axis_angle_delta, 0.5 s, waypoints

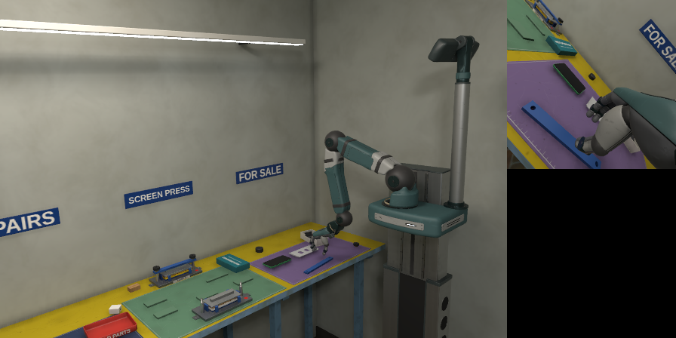R 94 -404 82, -4 -14 -99, 12 -98 13, 42, tips 15 18 124, 21 75 126, 4 75 125. Base. Camera 1539 864 871, -63 -76 -19, -76 64 -4

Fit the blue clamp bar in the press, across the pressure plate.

position: 0.0 -0.2 -6.7; rotation: 0.99 0.09 0.06 6.3; gripper: 4.2; thumb: 0.0 0.0 0.0
base: 0.0 0.0 0.0
